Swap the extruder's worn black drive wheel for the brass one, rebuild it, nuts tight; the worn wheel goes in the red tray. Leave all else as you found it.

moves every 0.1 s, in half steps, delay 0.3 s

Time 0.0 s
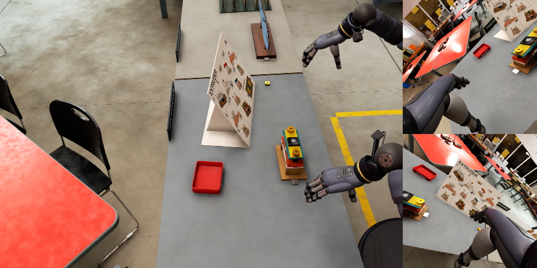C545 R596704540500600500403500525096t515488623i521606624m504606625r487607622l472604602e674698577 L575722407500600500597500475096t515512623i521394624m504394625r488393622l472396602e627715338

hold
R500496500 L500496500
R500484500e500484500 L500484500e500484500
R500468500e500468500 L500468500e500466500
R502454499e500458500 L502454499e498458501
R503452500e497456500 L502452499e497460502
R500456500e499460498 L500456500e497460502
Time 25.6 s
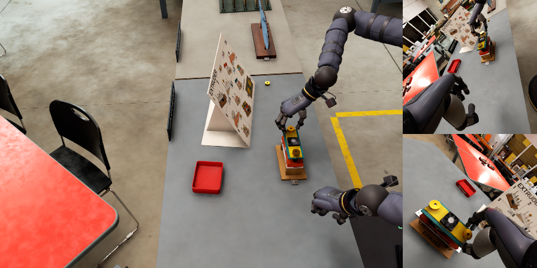C545 R564741497500600500401500484035t515522624i524572626m506572625r490540566l478539560e622680574 L573732399500600500557500418013t518473606i517433607m506456574r490460566l478461560e636654325

R475500513
R477500509t500506500
R476498499t501508500
R474498485t502508500
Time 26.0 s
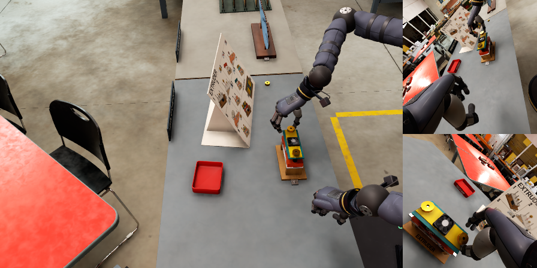C545 R560742499501600500401501484040t515516625i524572626m506572625r490540566l478539560e622680574 L573732399500600500557500418013t518473606i517433607m506456574r490460566l478461560e636654325

R481498474t503508499
R494500466t505507499e477498476
R510500465t507504500
R525500471
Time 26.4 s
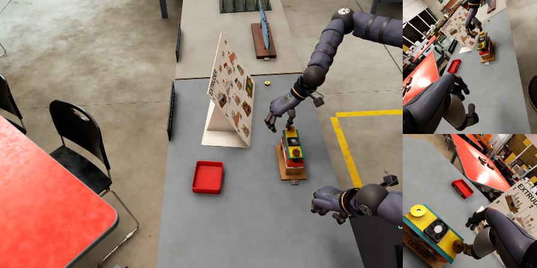C545 R555741499500600500401500484036t511521625i524572626m506572625r490540566l478539560e620680572 L573732399500600500557500418013t518473606i517433607m506456574r490460566l478461560e636654325

R530502484t506495501
R528502501t504492501
R520502514t501490501
R511502525t498489501
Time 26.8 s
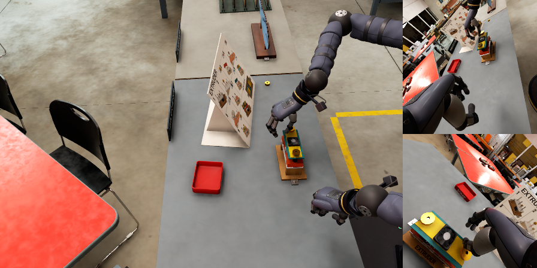C545 R557741492500600500401500484026t516531623i524572626m506572625r490540566l478539560e617680569 L573732398500600500557500418013t518473606i517433607m506456574r490460566l478461560e636654325

R504502532t495490501
R496504537t491491501
R488504536t487493501
R479502529t485500500
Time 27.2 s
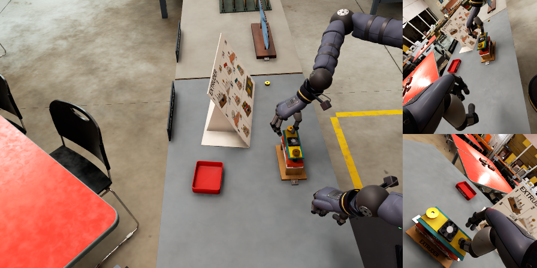C545 R560741494500600499401500484032t526525624i524572626m506572625r490540566l478539560e619680571 L573732398500600500557500418013t518473606i517433607m506456574r490460566l478461560e636654325

R473500511t487508500
R472500487t492511499e480494480
R483500472t498508500
R496498468t503506500
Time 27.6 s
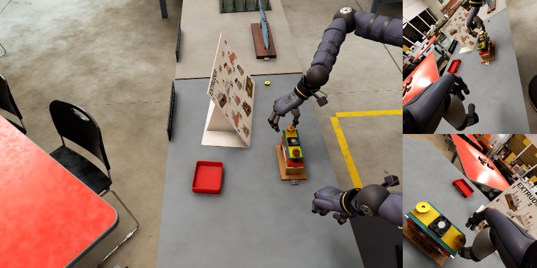C545 R558741500500600500401500485044t514512625i524572626m506572625r490540566l478539560e622680574 L573732399500600500557500418013t518473606i517433607m506456574r490460566l478461560e636654325

R513500470t506504500
R525500475t509501501
R530502484t510496501
R530504497t510490502
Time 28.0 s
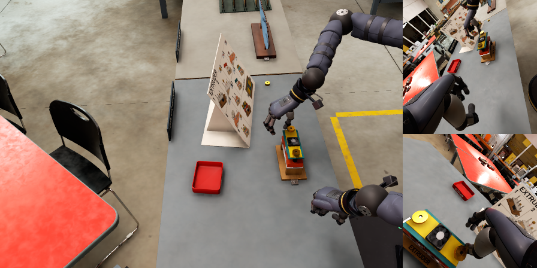C545 R554741495500600500401500484031t506525623i524572626m506572625r490540566l478539560e618680570 L573732399500600500557500418013t518473606i517433607m506456574r490460566l478461560e636654325

R534504512t507486502
R542502530t502485502
R536502532t497486502
R518500520t495491501
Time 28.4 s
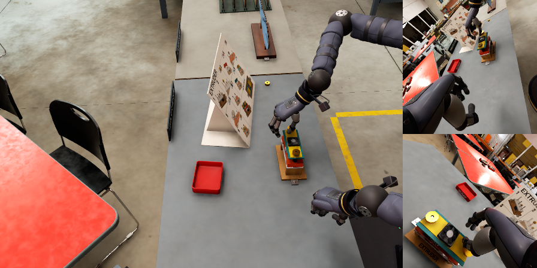C545 R559741492500600500401500484025t519531623i524572626m506572625r490540566l478539560e617680570 L573732398500600500557500418013t518473606i517433607m506456574r490460566l478461560e636654325

Rt496501500
Rt497505500
hold
hold
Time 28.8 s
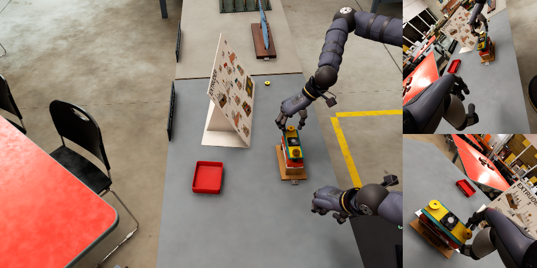C545 R565741497500600499401500484041t518516625i524572626m506572625r490540566l478539560e622680574 L573732399500600500557500418013t518473606i517433607m506456574r490460566l478461560e636654325

R500500504500518500500e491498493
R500500502500536500500
R500500498500554500500
R500500498502568500500
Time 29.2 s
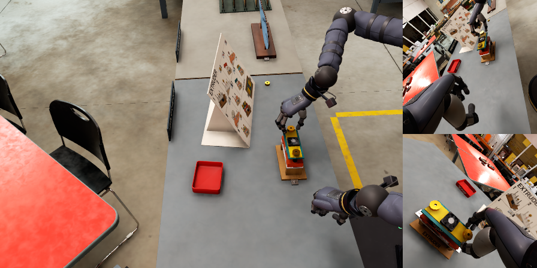C545 R564741497500600500401500486035t516521625i524572626m506572625r490540566l478539560e622680574 L573732399500600500557500418013t518473606i517433607m506456574r490460566l478461560e636654325

R500500498502574500500e453512445
R500500500502576500500
R500500500502576500500
R502500500500570500500e463500444
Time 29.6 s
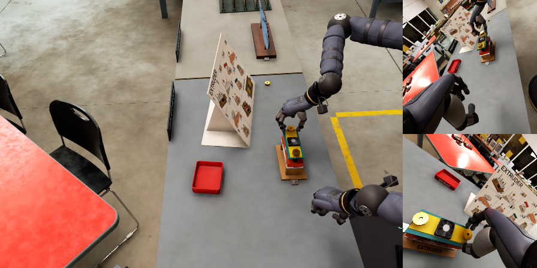C545 R565741497500600500404500529035t516522625i524572626m506572625r490540566l478539560e616683568 L573732399500600500557500418013t518473606i517433607m506456574r490460566l478461560e636654325

R502500500500544500500
R500500500502516500500
hold
R500500502
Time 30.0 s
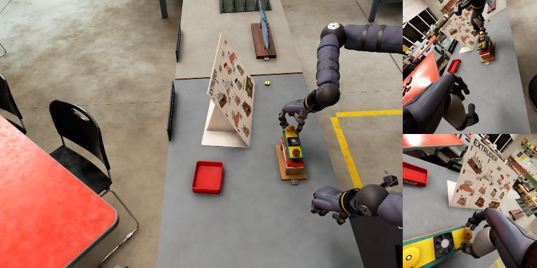C545 R564741497500600500432500573035t516522625i524572626m506572625r490540566l478539560e608685556 L573732399500600500557500418013t518473606i517433607m506456574r490460566l478461560e636654325

Rt499505500i500495500m500497501e498492498
Rt499506500i500494500m500496501
R500500498498498500500t500506500i500494500m500495500e498482502
R500500500498496500500t500506500i500494500m500494500e498478500
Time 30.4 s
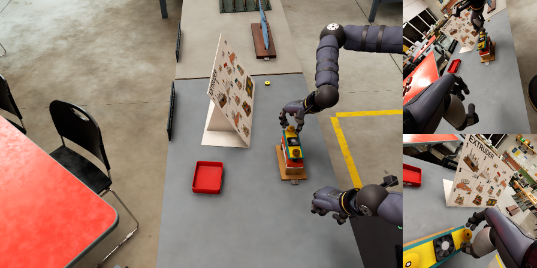C545 R565741497500600500435500576035t516522625i524572626m506571625r490540566l478539560e606685554 L573732399500600500557500418013t518473606i517433607m506456574r490460566l478461560e636654325

R500498502500496500500t500506500i500494500m500494500e498478500
R500498502500492500500t500501500i500494500m500494500
R500500500500488500500t500504499i500497499m500499499
R500500500500478500500t500511497i499495498m500497498r500500499l501500499
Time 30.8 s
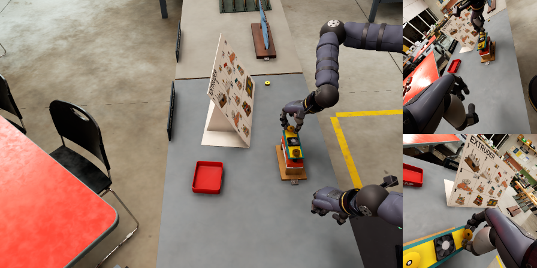C545 R564741497500600500433500574022t515528625i524564626m506565626r490540566l478539560e606681554 L573732399500600500557500418013t518473606i517433607m506456574r490460566l478461560e636654325

R500500500500466500500t501518495i499493497m500494497r500500497l501500497
R500500500500440500500t502521493i498491497m499491496
R500500502500414500500t502520494i498491497r500500497l501500497
R500498504500402500500r500500497l501501497
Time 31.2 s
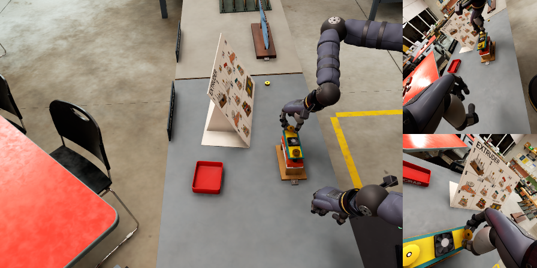C545 R564741497500600500424500565019t515528625i524562626m507564625r490540565l479539559e607679556 L573732399500600500557500418013t518473606i517433607m506456574r490460566l478461560e636654325

R500498502498400500500
R500500502498402500500r500500497l500500498
R500500502498408500500l500500498e541472542
R500500502498418500500m500491497r500501497l500500498
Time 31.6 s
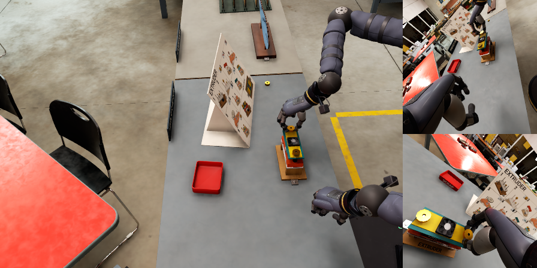C545 R564741497501600501400501507018t515530625i524562625m506563625r490540561l479539555e615676568 L573732399500600500557500418013t518473606i517433607m506456574r490460566l478461560e636654325

R500500502498430500500
R498498502498436500500i499490497r500501498l500501498
R498498502500438500500
R498500502500440500500
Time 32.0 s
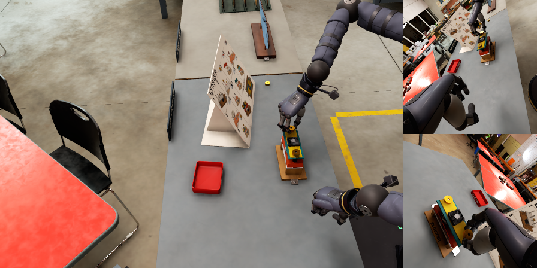C545 R565741497501600500417501444018t515530625i524562625m506563625r490541558l479540553e624671577 L573732399500600500557500418013t518473606i517433607m506456574r490460566l478461560e636654325

R498500500498440500500r499501499l500501499e496546496
R498500500498434500500e495576494
R500500502500420498500e481576478
R500500502500408498500
